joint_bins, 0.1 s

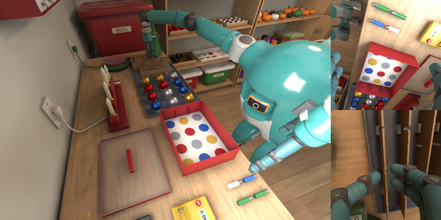R joints 110 95 -94 39 118 -97 -123, 457 -665 77, 0 17 -98, -1 98 17, 14, tips 0 -16 145, 12 14 146, -12 14 146. L joints 39 132 12 117 -36 78 57, 370 252 221, 9 -24 -97, 94 33 1, 126, tips 0 75 145, 12 -74 147, -12 -74 147. Torso joints 383. Base. Camera 654 364 534, -20 -70 -69, -95 30 -4

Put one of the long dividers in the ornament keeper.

128 128 128 128 128 128 128 29 128 128 128 128 128 128 128 128 128 128 128 128 128 128 128 128 255 128 128 128 128 128 128 128 128 128 128 128 128 128
